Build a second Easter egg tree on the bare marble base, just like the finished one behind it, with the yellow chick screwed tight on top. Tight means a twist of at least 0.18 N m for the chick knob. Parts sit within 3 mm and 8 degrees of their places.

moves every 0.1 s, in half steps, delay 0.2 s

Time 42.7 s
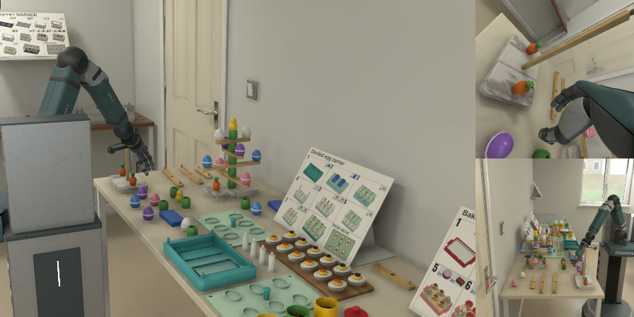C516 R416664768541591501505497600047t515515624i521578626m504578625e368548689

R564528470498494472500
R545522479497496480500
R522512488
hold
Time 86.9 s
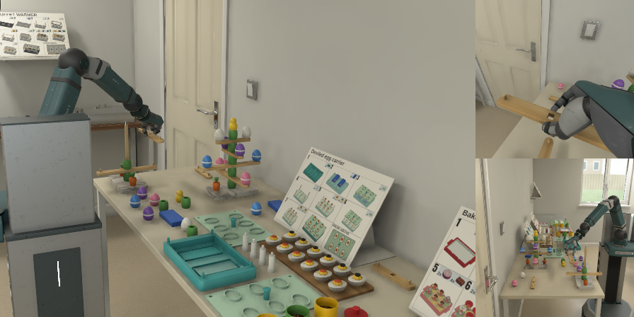C516 R410631803475583550589499547013t515528624i515568625m507545563e367550693

R442418467500492500500
R436440468498492500500
R432466468498490502500
R444494477500492500500
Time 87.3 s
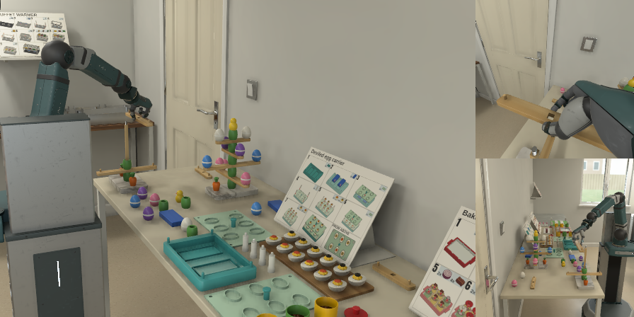C516 R399613796472583549586499551013t515528624i515568625m507545563e359543678

R459512486500494500500
R479514495t501507498i501492498
Rt501505499i501495499
R496500501t500504499i500496499m500500502
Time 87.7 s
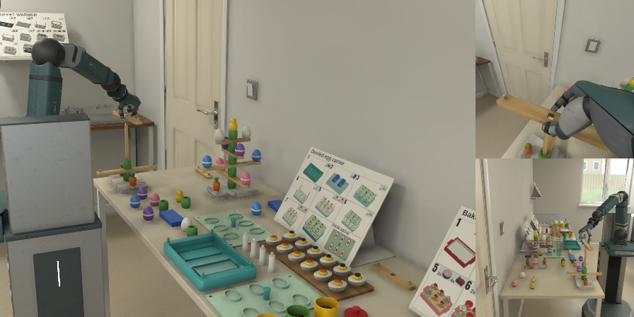C516 R389613791470583547584500555013t515528624i515568625m507545563e354541670

Rm500500503
Rm500500503
Ri501495499m500500503
R500504500500500500500
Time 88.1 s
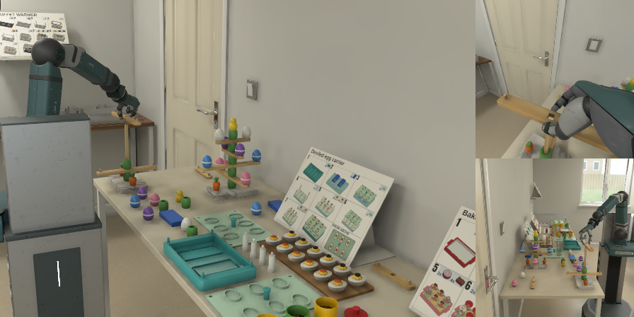C516 R389613791469583547583500555014t515527624i515568625m507544565e354541670

R500512502
R500518502
R500522500
R500522498502502502500
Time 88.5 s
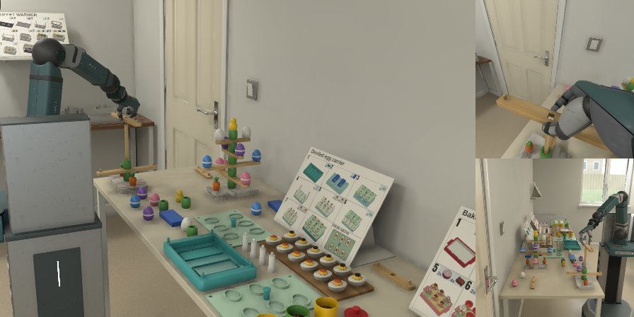C516 R389615791469583547583500555014t515527624i515568625m507544567e354541671

R500518498507506505500
R500510498513510508500
R499504496518514509500t500504499i500496499
R501502496516512510500m500499501
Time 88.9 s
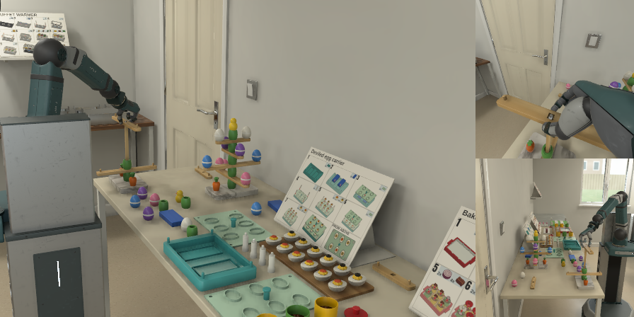C516 R388619791469580550585500553014t515527624i515568625m507544567e355541672

Rt501503499
hold
hold
hold
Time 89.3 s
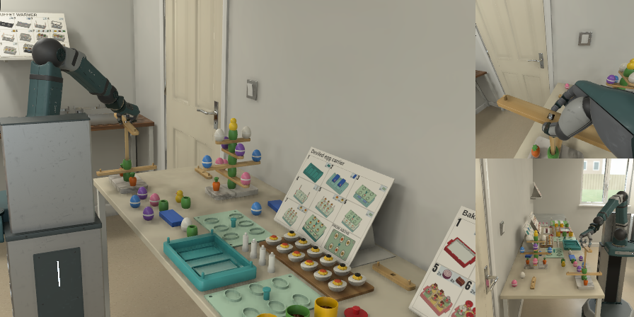C516 R389619791468574559588500547014t515527624i515568625m507543568e354541671

Rt500504500
hold
R500502500m500500501
R500506500502500500500
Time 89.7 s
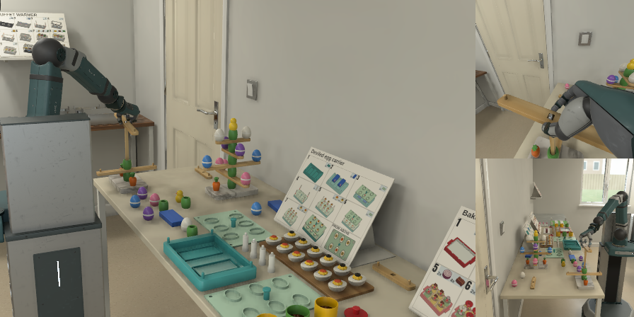C516 R389619791468574559588500547014t515527624i515568625m507543568e354541671

R500510500
R500512500
R500512500
R500512500
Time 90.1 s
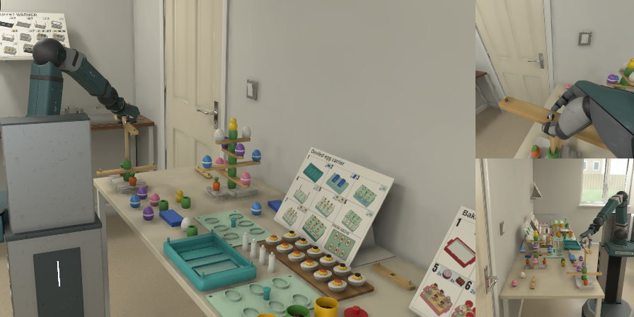C516 R389620791468574560588500547014t515527625i515568625m507543569e354541671

R500512500
R500510500
hold
hold
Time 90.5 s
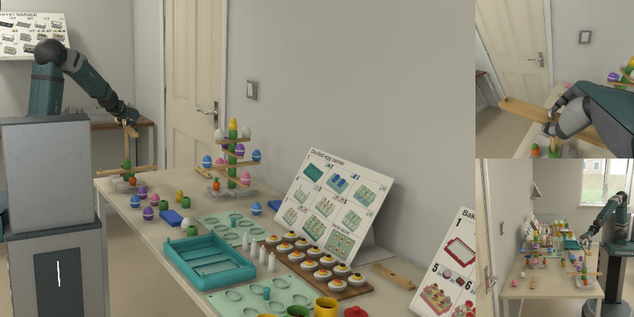C516 R389623791468574560588500547014t515527625i515568625m507543569e355541673

hold
R500522500
R500546500
R500566500
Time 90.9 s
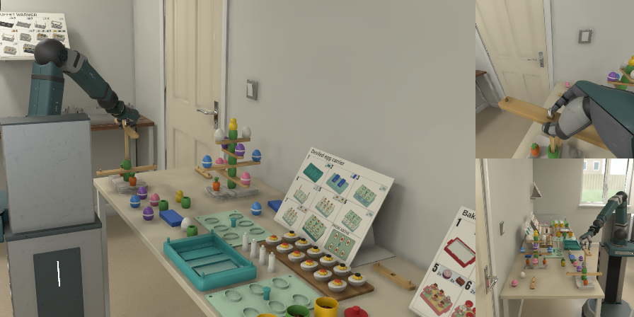C516 R389624791468574560588500547014t515527625i515568625m507543569e355541673

R500574500
R500578500
R500580500
R500578500
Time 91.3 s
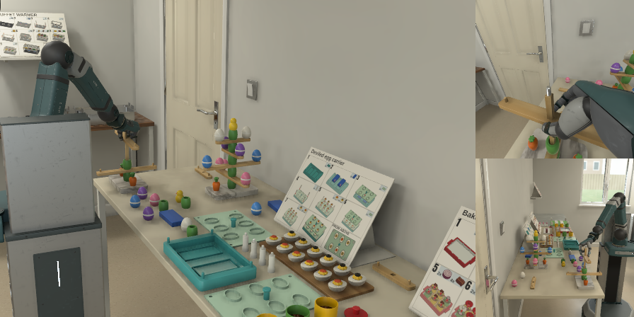C516 R389638791468574560588500547014t515527625i515568625m507543569e358543680

R500572500
R502552500
R502532500
R500516498
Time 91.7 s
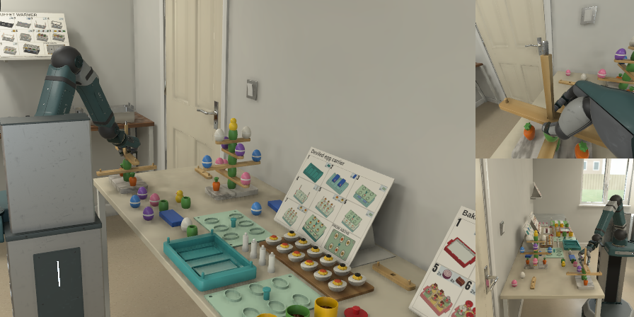C516 R388654791468574559588500547014t515527625i515568625m507543569e362548691

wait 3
Rt500502500i501498500
Rt499500500i500499500
R502498500t500498500i500502500
Rt500496500i499504500
R500500500t500490500i500508500m500500501
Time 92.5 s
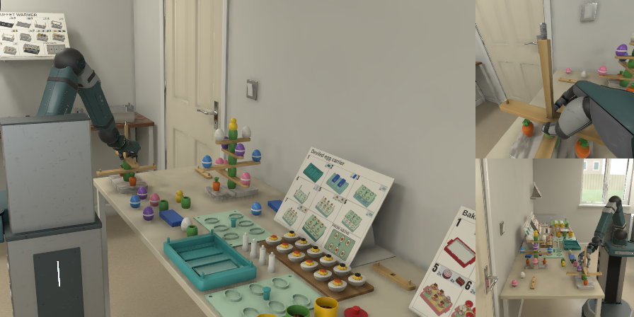C516 R389657791468574560588500547014t515526625i515569625m507543569e363550694

R500498500t500492500i500505500m500500502
R501486496t500495499m500500504
R505472491500502500500
R506466487m500500503
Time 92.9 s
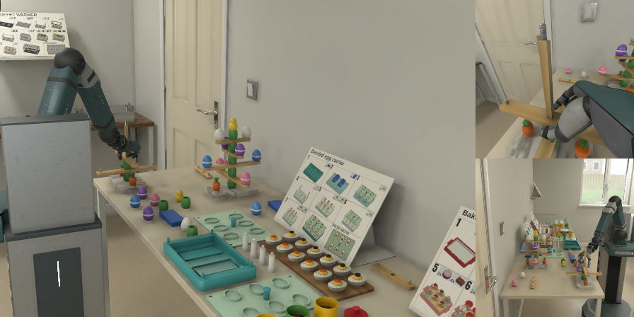C516 R389656791468574560588500547026t515518625i515576625m507543571e363550694

R506470487
R505482493
R502492498
R500498500500500500500t500501500
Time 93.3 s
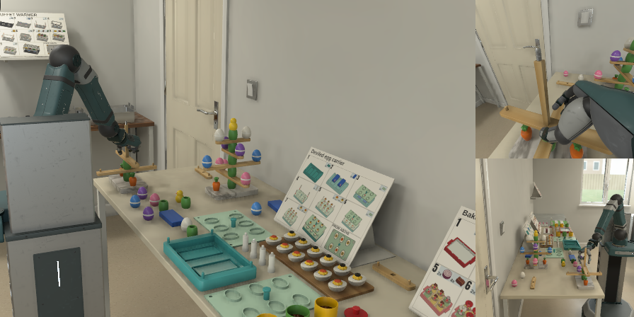C516 R390650789469574560589499546027t515517624i515576625m507543574e361547689

R500500500
hold
Rt500497501i501505501m499500504
Rt500488502i502514502m498505523
Rt500478501i504520501m498528544
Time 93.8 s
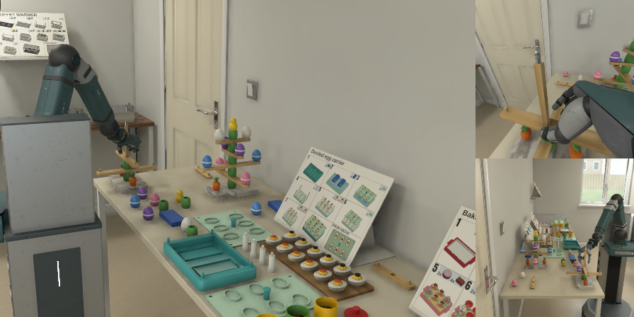C516 R390649788469574560589499546026t515518624i515576625m507543574e361546688

Rt500475498i504522498m499552543
Rt500482497i502514497m502551526
Ri502509498m499533507
Rm499518500
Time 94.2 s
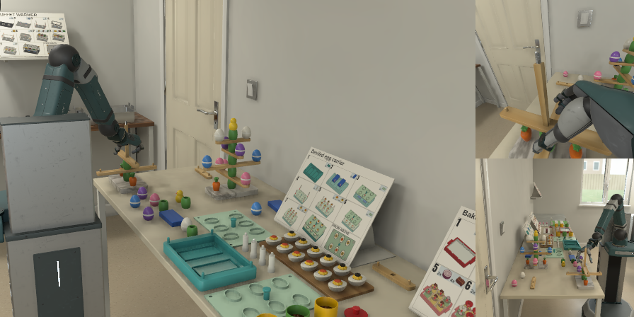C516 R390649788469574560589499546081t515494625i519600626m505580623e361546688

hold
R502500498t500505501i501492501m499493499
R514496486498504500500t500511501i500484501m500488500
R530492471494506501500t500515501i500485501m500487500
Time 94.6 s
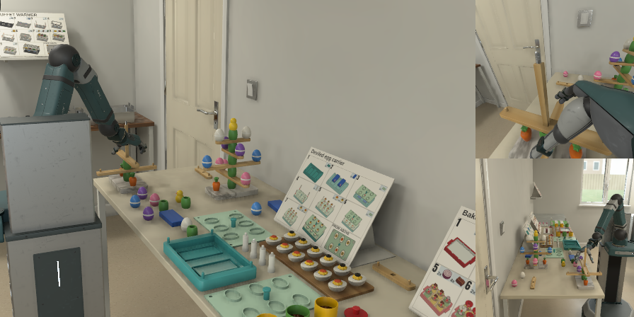C516 R390649788469574560589499546096t515488623i521606624m504605625e361546688

R551488453492510499500t500513500i500488500m500487500
R569486438490514500500t500512500i500488500m500488500
R580488429488518500500t500512500i500490500m500489500
R585496426486518498500t500505500i500499500m500499500
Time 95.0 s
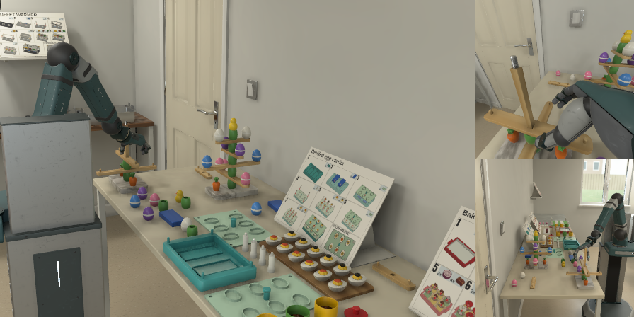C516 R398648781473577558591501540067t515505624i521587625m504587625e361545683

R587508425488518498500t500503500i500497500m500497500
R587518423487516496500t500499500i500499500m500499500
R583530422489516496500t500502500i500497500
R581540422489516496500t500503500m500498500
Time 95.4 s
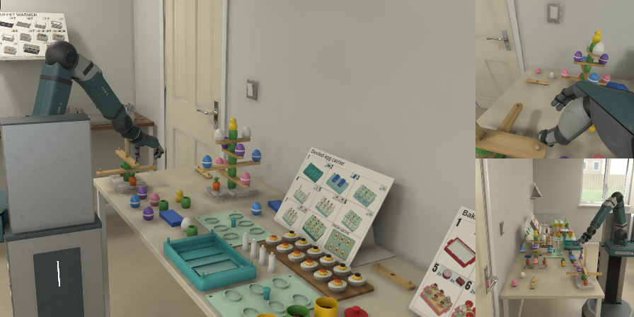C516 R415648766481582555596503528053t515512624i521580625m504581625e362543676

R581544424489516496500i500498500m500499500
R583544424491516495500t501500500i500499500
R581544424491514495500t500501500
R581544424489514496500i500501500
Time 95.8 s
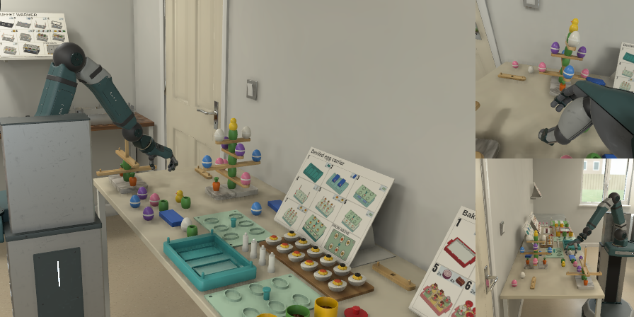C516 R432656750489586550599502517048t515515624i521578625m504579625e368544676

R579546425489514496500
R574544430491514497500
R558538442493510497500
R540526459495506497500
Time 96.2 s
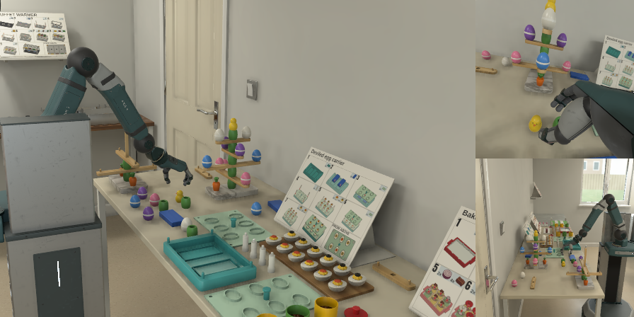C516 R448666735496589545600501507048t515515624i521578625m504579625e378548678

R523514476498504498500
hold
hold
hold
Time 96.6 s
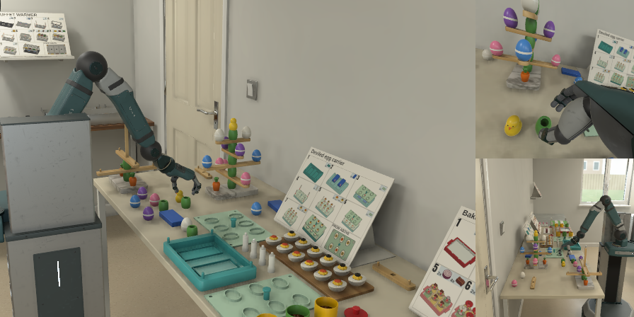C516 R455670729499591542600500502048t515515624i521578625m504579625e385551678

hold
hold
R499516504
R499534508500498500500
R502542510
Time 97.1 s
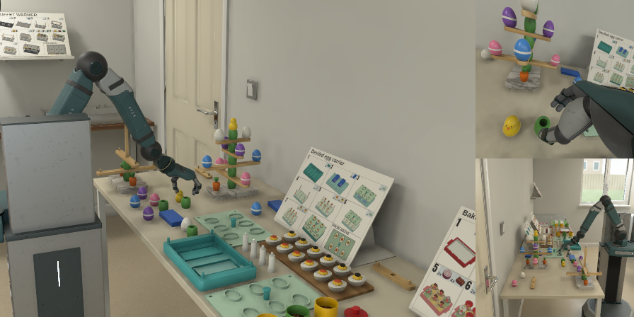C516 R456671728500591542600500502048t515515624i521578625m504579625e385551678

R502540510500498500500t500505500i500495500m500495500
R499536508
R499530506t500505500i500495500m500495500
R499518504t500504500i500495500m500495500
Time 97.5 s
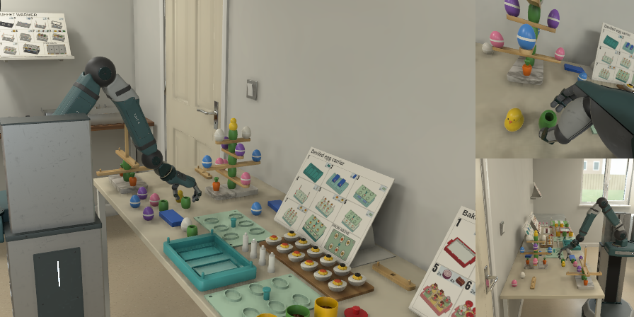C516 R456679730499591542600500504043t515517624i521576626m504576625e391555682

Rt500504500i500495500m500495500
Rt500504500i500494500m500495500
Rt500505500i500494500m500495500
Rt500499500i500499500m500495500
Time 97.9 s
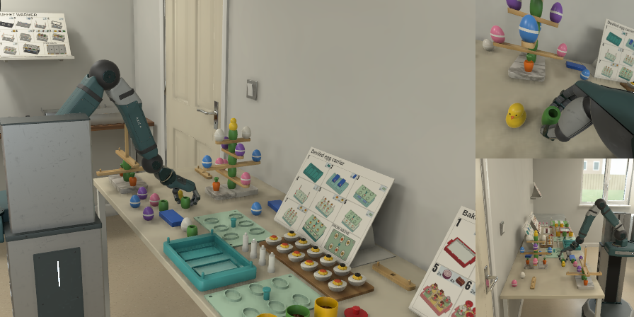C516 R455682731499591542600500504032t515522625i521570626m504570625e394558684

Rt500504499i500497499m500500499
R500496500t501510498i500494498m500499499
R500482500t501514497i500492498m500499499
R498462502500498500500m500497499
R486442512500496500500t501513497m500496499
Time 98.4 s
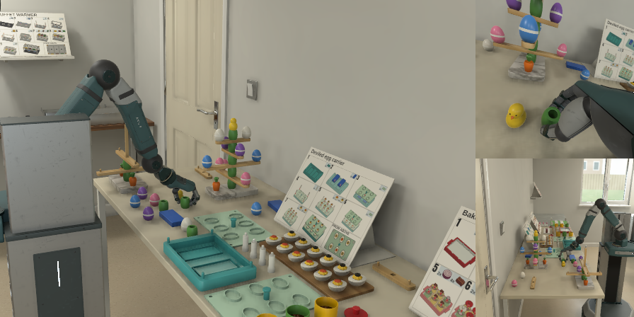C516 R455682731499591542600500504030t515522625i521568625m504568625e394557684

R472430525500492500500i499492498
R456428541500486500500
R444430553500482500500
R438432558500482502500t501513497i500490498
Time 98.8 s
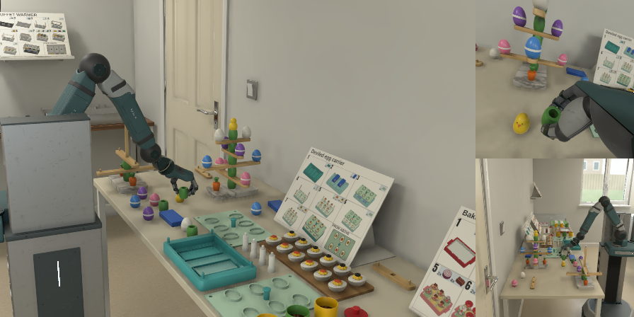C516 R453671734497591542600500507029t515524624i521568625m504568625e385551680

R437432561500482502500
R435432561500480500500
R435432561500480500500
R435432561500480502500
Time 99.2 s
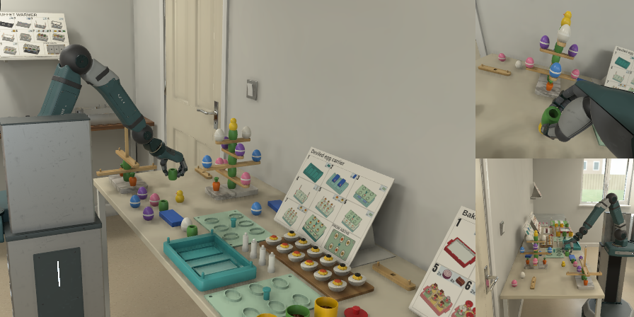C516 R440656745492591542598500519029t515524624i521568626m504568625e372545676

R435432563500480502500
R433434563500480502500
R433434563500480500500
R433434563500480500500
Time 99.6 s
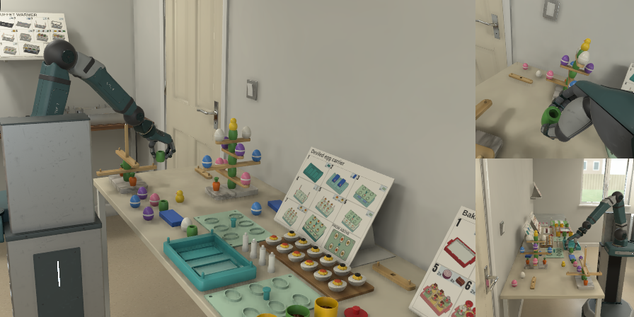C516 R427642757486591540594500533028t515524624i522567626m504568625e362542671

R433432563500480502500
R431434564502482502500
R431434562502482502500
R431436562500482500500
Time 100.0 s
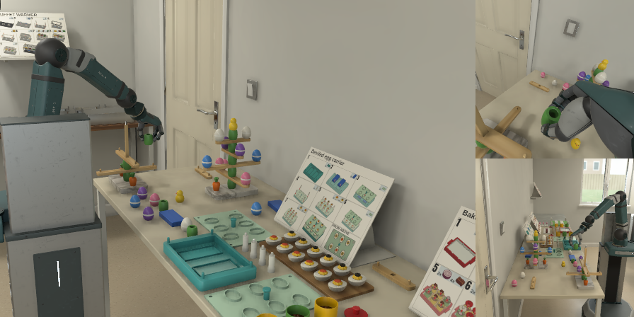C516 R414628769481591537588500547028t515524624i522567626m504568625e357541668

R431440564500480500500
R433454563500482500500
R438468556500484502500
R450482544500488502500
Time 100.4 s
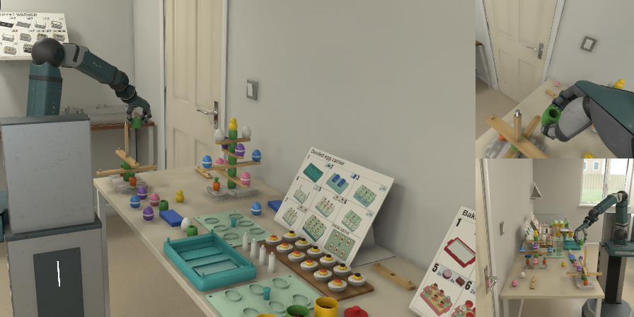C516 R400614782476591534581500558028t515524624i522567626m504568625e355541668

R465494532502492502500
R480500517502496500500
hold
R496500501
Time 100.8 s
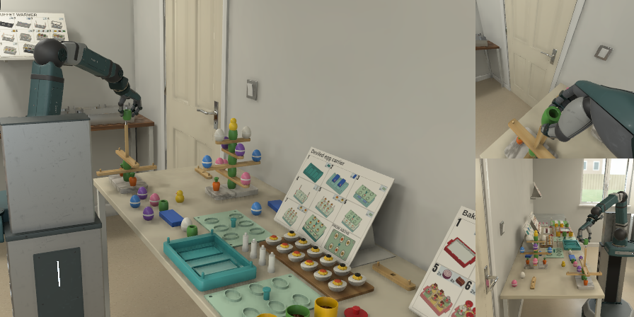C516 R390610791472591532576500565028t515524624i522567626m504568625e355541673

hold
hold
hold
R500504500
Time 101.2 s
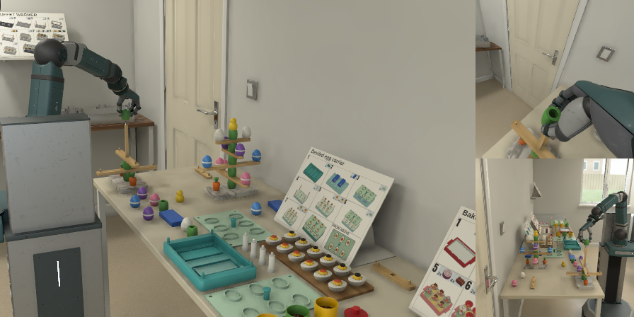C516 R388610792472591532575500566028t515524624i522567626m504568625e355541673

R500508500
R502518500
R502528500
R500536500
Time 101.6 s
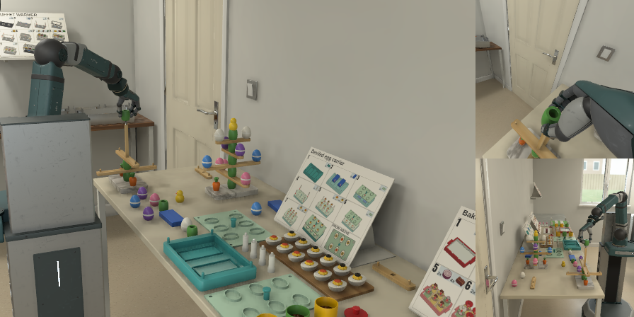C516 R388611792472591532575500566028t515524624i522567626m504568625e355541673

R500540500
R500556500
R500576500
R500592500
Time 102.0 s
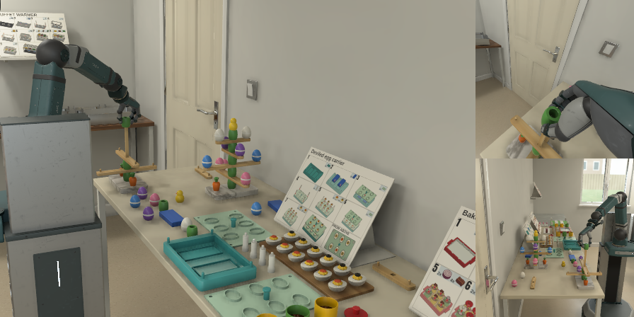C516 R388619792472591532575500566028t515524624i522567626m504568625e356542675

R500594500
R500592500
R502586500
R502564500
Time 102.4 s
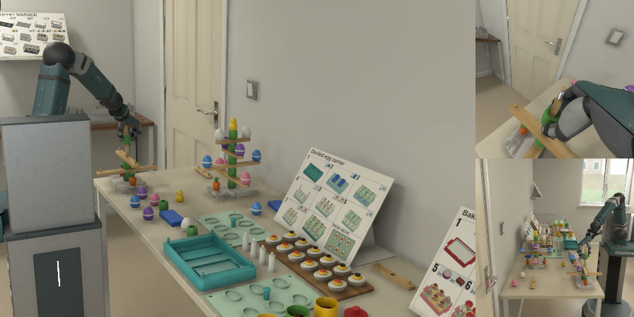C516 R388638792472591532575500566028t515524624i522568626m504568625e358544683

R500540500
R500518498
hold
hold
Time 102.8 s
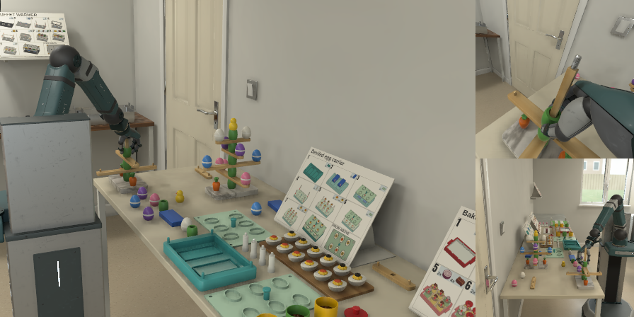C516 R388651792472591532575500566028t515524624i522568626m504568625e361547690

hold
Rt501510498i499493498m501497499
Rt500503500i500497500m500499500
Rt500499500i500501500m500501500
Rt500497500i500503500m500503500
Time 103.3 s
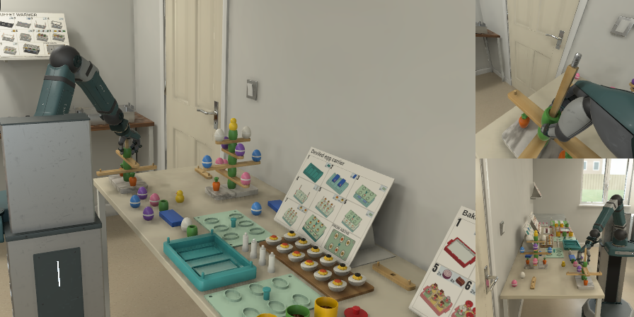C516 R389651792472591532575500566029t515524624i522568626m504568625e361547690

Rt500496500i500505500m500505500
R500496500t500492500i500511499m500509500
R502482498t500495500i500508499
R505468493500502500500i499504500m500504500
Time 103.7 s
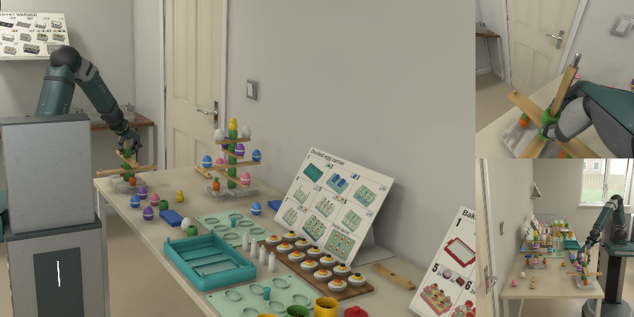C516 R389651792472591532575500566035t515521624i522571626m504571625e361547690

R510454488t500498500i499502500m500503500
R518450485500502498500
R534460486497500494500t500499500
R551476492496500490500
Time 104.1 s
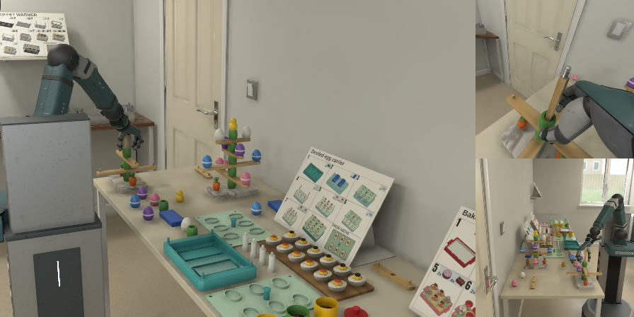C516 R390644791473591532576500565048t515515624i521579625m504578625e360546686

R558488519496498490500
R555492550497498492500
R541494581499498496500
R524494598502498500500
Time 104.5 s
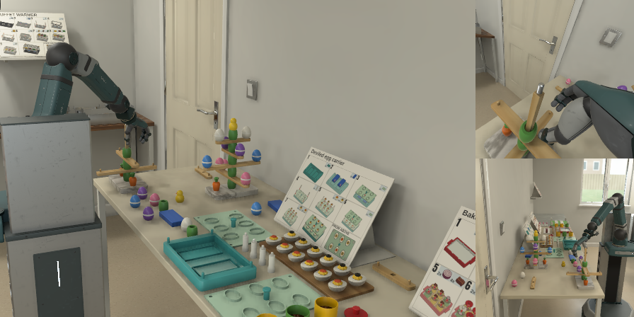C516 R399638790478593530576497565050t515514624i521580625m504580625e361545685

R506496602504498501500
R496498604507498503500
R492498604507500505500
R491496607507502507500
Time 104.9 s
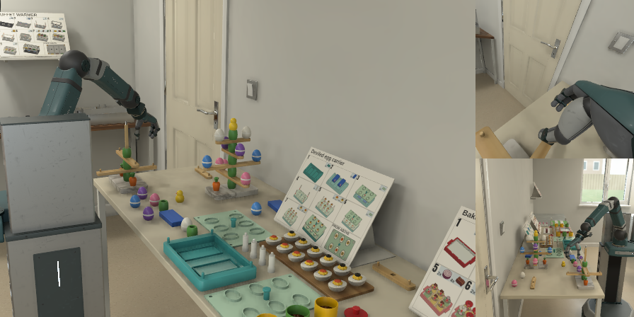C516 R405637810478593530574496567050t515515624i521580625m504580625e366553699

R489496607507504509500
R489498607507504509500
R488498603507504509500
R489498597507504509500
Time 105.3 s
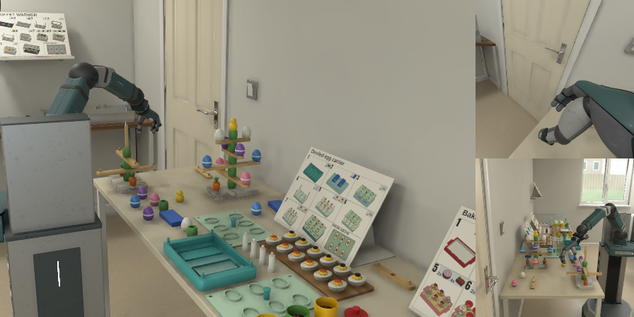C516 R403636832473590533575498566050t515515624i521580625m504580625e369565714

R490498575
R494498552505502503500
R498498527505502503500
hold
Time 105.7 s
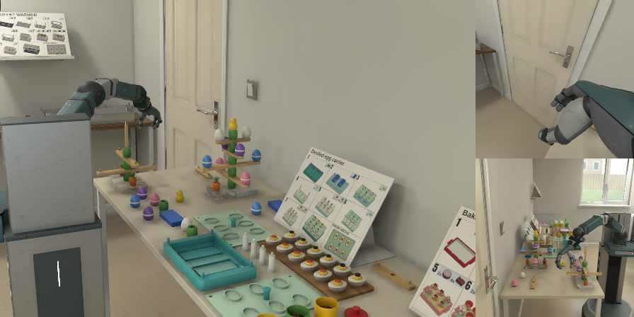C516 R401636852469588537576500565050t515515624i521580625m504580625e371583727

R498498500
hold
hold
B500500499
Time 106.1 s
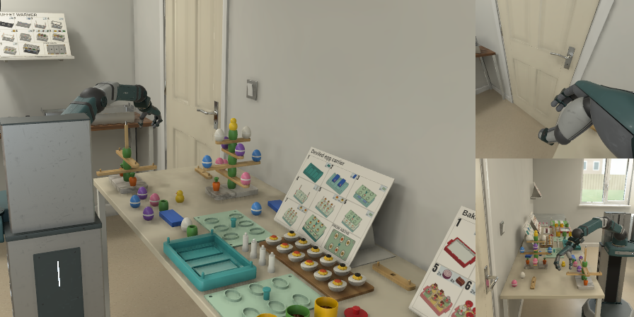C516 R400636855468587538577500564050t515515624i521580625m504580625e371587730

B500500492
B500500477
R502500500500500500500 B500500461
R504500499 B500500447
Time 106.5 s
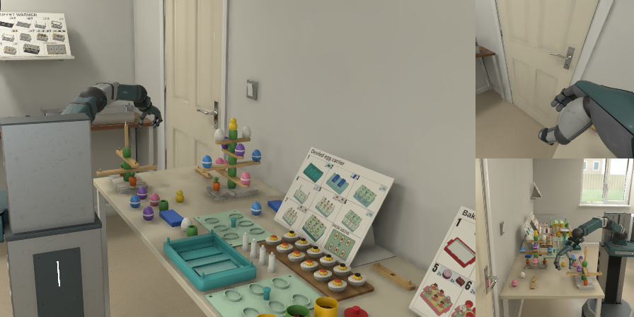C516 R402636855468587539577500563050t515515624i521580625m504580625e372587729

R502500500 B500500437
R502500500 B500500430
B500500429
B500500431
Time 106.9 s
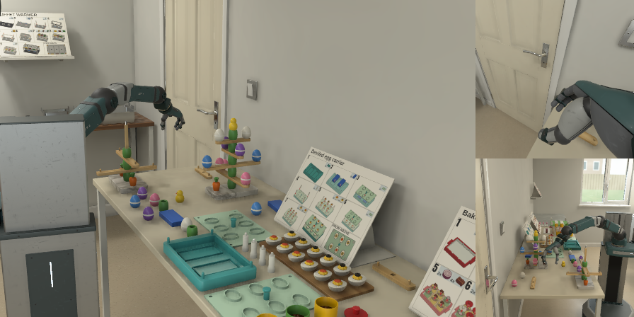C516 R432636846475587543586500551050t515515624i521580625m504580625e384587726

B500500437
B500500446
B500500460
R498500500 B500500476
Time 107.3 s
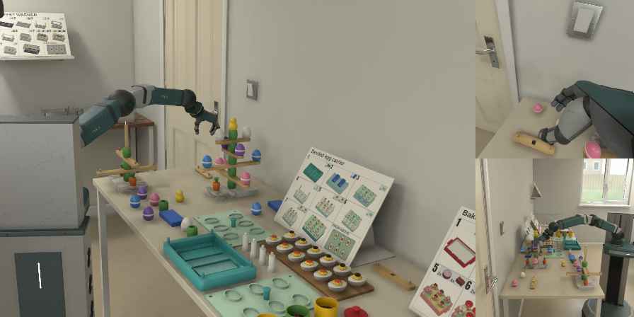C516 R472636826484587547595500533050t515515624i521580625m504580625e401587718

B502500491
R496500503 B510500498
R498500502 B524500499
B539500498
